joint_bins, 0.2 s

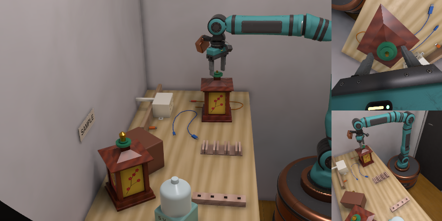R joints 22 -2 93 0 89 30, 594 -217 1046, 0 1 -100, 79 62 0, 73. Camera 984 1448 1723, -7 -88 -46, -99 10 -5

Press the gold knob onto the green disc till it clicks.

124 133 112 129 141 144 168
